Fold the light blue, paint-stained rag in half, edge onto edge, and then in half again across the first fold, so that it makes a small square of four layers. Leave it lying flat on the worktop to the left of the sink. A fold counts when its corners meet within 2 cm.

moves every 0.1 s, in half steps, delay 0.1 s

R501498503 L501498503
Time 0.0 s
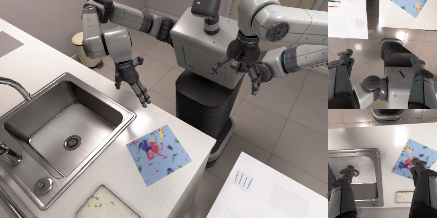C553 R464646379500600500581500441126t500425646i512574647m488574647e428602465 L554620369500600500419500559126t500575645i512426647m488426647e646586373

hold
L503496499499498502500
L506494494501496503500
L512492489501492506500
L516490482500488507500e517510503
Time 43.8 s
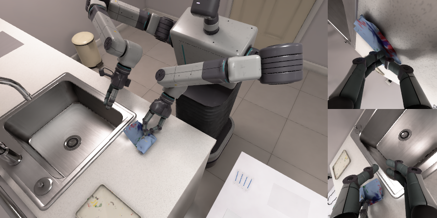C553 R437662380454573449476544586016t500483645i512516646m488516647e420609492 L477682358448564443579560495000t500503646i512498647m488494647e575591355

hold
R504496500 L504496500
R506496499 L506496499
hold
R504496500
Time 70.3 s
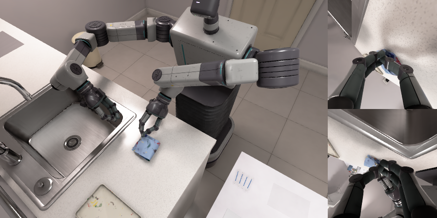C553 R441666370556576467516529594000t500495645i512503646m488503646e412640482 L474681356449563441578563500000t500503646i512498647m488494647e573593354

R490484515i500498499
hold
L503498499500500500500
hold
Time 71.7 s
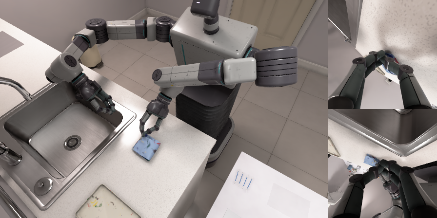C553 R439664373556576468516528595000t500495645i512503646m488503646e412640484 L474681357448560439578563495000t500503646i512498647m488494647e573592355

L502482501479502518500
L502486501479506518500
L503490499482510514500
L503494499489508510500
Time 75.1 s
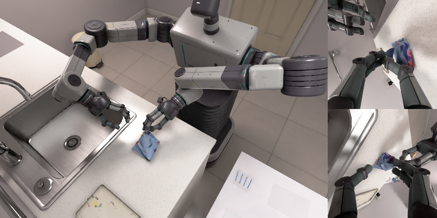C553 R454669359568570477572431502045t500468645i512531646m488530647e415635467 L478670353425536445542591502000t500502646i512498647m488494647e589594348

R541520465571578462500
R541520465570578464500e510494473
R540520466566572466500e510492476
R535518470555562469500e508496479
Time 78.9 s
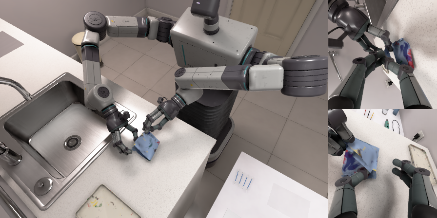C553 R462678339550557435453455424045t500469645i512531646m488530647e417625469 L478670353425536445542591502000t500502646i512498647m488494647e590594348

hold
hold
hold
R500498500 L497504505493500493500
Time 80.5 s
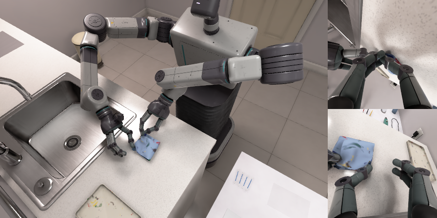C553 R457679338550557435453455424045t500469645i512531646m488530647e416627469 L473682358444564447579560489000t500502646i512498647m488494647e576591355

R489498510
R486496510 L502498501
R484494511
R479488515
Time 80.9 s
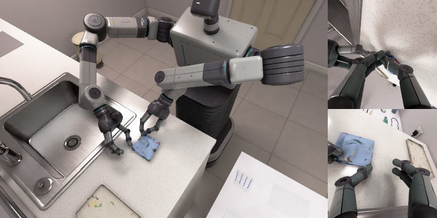C553 R454679340550557435453455424045t500469645i512531646m488530647e415628471 L473682358444564448579560489000t500502646i512498647m488494647e576591354

R473480521
R465468525
R465464525
R475472517
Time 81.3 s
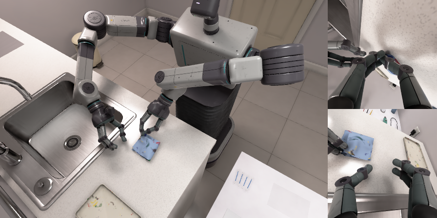C553 R447674344550557435453455424045t500469645i512531646m488530647e415627477 L473682358444564448579560489000t500502646i512498647m488494647e576591354

hold
hold
hold
R504496500 Lt500489494i500510495
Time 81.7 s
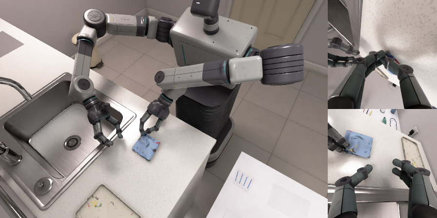C553 R445673345550557435453455424045t500469645i512531646m488530647e415626477 L473682358444564448579560489000t500502645i512498647m488494647e576591354

Lt500495496i500504497m500505497
Lt500506499i500494499m500497499
Lt500513500i500488499m500491499
L502498501t500514501i500488500m500490500
Lt500511501m500492501
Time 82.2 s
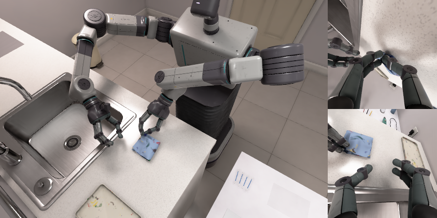C553 R445673345550557435453455424045t500469645i512531646m488530647e415626477 L473682358444564448579560489007t500513645i512489646m488488646e576591354

Lt500504500
Lt500501500m500499500
L503496502
hold
L504496505
L510496511
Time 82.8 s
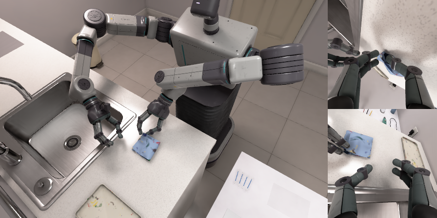C553 R445673345550557435453455424045t500469645i512531646m488530647e415626477 L473682358444564448579560489015t500517645i512485647m488485646e576591355

L514494516
L520490517
L525484513e517502492
L528474504e532510480
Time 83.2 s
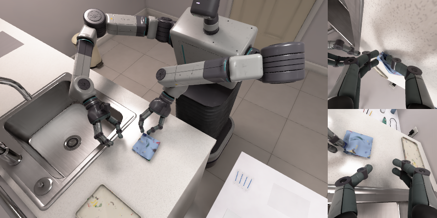C553 R445673345550557435453455424045t500469645i512531646m488530647e415626477 L476681361444564448579560489015t500517645i512485647m488485646e578590355

L526470493e537510478
L517478492
hold
L502496501
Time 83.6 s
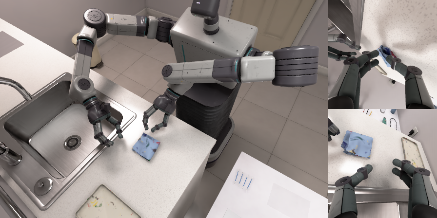C553 R446673345550557435453455424045t500469645i512531646m488530647e415626477 L480677360444564448579560489015t500517645i512485647m488485646e584590352

hold
L504496498497502498500t500503500i500497500m500497500
L506492490489512491500t500508500i500491500m500491500
L508490479478524482500t500508500e516508489
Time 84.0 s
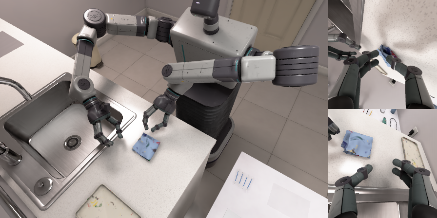C553 R445673345550557435453455424045t500469645i512531646m488530647e415626477 L480677360444564448580559487018t500518645i512483647m488483646e584590352

L505490473474530477500e518520478
L503496473473530476500e512514484
L499498476473530476500
L495504478473530476500
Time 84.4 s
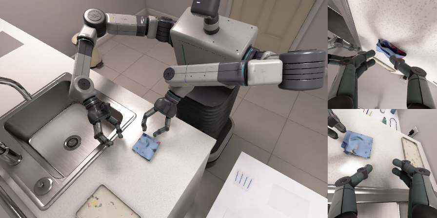C553 R446673345550557435453455424045t500469645i512531646m488530647e415626477 L481676354444564448583540460032t500525645i512476647m488476646e588591350

L491504480476528478500
L492508483479524480500
L497516489487514487500
L501524498
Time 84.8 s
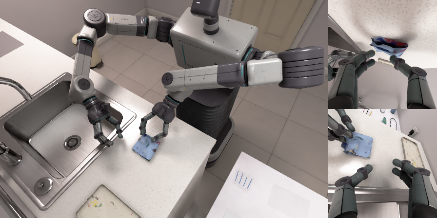C553 R445673345550557435453455424045t500469645i512531646m488530647e415626477 L479677350444564448578520441033t500525645i512476647m488476646e586591351

L503526502
L502522501
L502518501
L502512501
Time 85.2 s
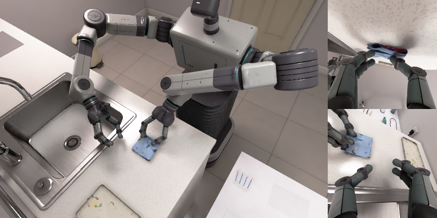C553 R445673345550557435453455424045t500469645i512531646m488530647e415626477 L478683350444564448578518440033t500525645i512476647m488476646e583593350

hold
hold
hold
R523498486503498502500
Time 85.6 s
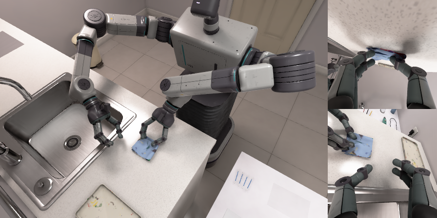C553 R446673345550557435453455424045t500469645i512531646m488530647e415626477 L478684350444564448578518440033t500525645i512476647m488476646e582593350

R544502471508498503500
R553506465510496504500
R548510469510496504500
R538510477508496503500 L504498500
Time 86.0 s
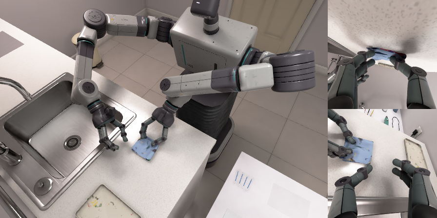C553 R453674339551562440456459420045t500469645i512531646m488530647e418623468 L478684350444564448578518440033t500525645i512476647m488476646e582593350

R528512485506498502500
R514518492504500500500
R506520499
R502520501
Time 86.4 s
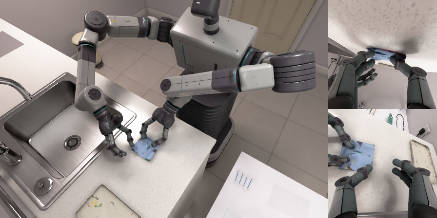C553 R458678336551565443457462418045t500469645i512531646m488530647e419623463 L479684350444564448578518440033t500525645i512476647m488476646e583593350

R502518501
R502512501
R503506502 L502496501
hold
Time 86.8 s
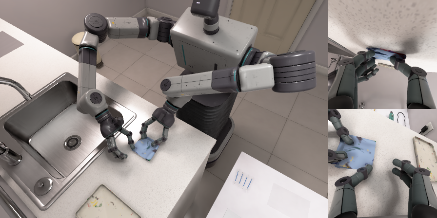C553 R458682336551564443457462418045t500469645i512531646m488530647e419624463 L479684350444564448578518440033t500525645i512476647m488476646e583593350

hold
R502498501
L502498501
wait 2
R502486501 L502488501
R502474501 L503476502501500503500
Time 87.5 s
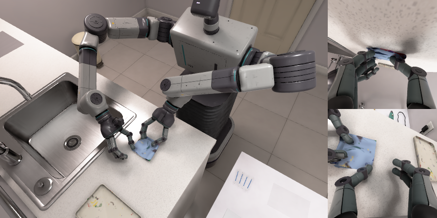C553 R458682336551564443457462418045t500469645i512531646m488530647e419624463 L478684350444564448578518440033t500525645i512476647m488476646e583593350

R501454503 L506454502506492506500
R497438508 L513438499513486513500
R484426518 L525424494518480516500
R472424530 L538416488521476520500e575506486
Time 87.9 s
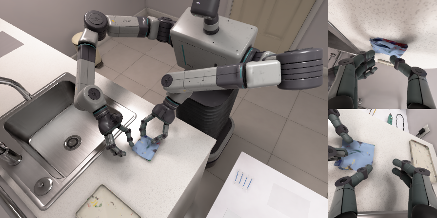C553 R457673337551564443457462418045t500469645i512531646m488530647e419619466 L480674350443564448580527446033t500525645i512476647m488476646e592590350

R464436539 L548424480521476520500e584524475
R463450540 L553438476521476520500
R468466532 L546460479518480516500
R479482522 L531474484514486511500e543526484
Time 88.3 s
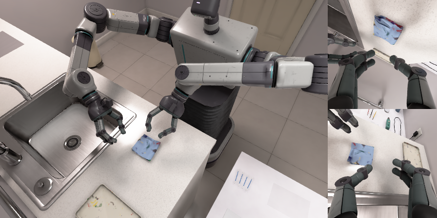C553 R449661345551564443457462418045t500469645i512531646m488530647e418616474 L489660346444564447582545466033t500525645i512476647m488476646e609594347

R490492512 L517488492e518524486
L508496495502496501500
L502498501
hold
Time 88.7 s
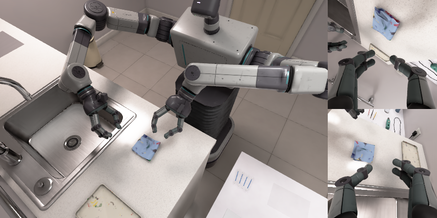C553 R447659347551564443457462418045t500469645i512531646m488530647e418616476 L492659344444564448582549472033t500525645i512476647m488476646e611597346

hold
hold
hold
hold
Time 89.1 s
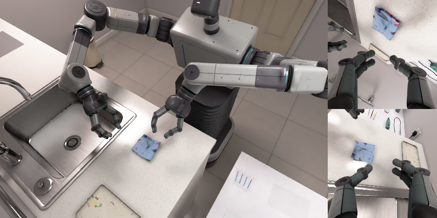C553 R447659347551564443457462418045t500469645i512531646m488530647e418616476 L492658344444564448583549472033t500525645i512476647m488476646e611597346

hold
hold
hold
hold
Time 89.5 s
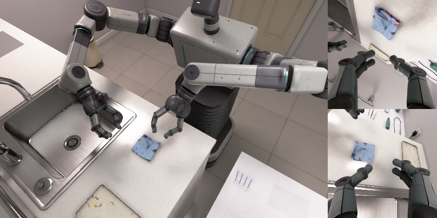C553 R447659347551564443457462418045t500469645i512531646m488530647e418616476 L492658344444564448583549472033t500525645i512476647m488476646e611597346

hold
hold
hold
hold
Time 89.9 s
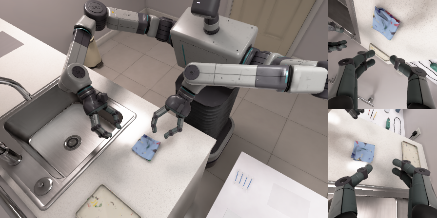C553 R447659347551564443457462418045t500469645i512531646m488530647e418616476 L492658344444564448583549472033t500525645i512476647m488476646e611597346

done
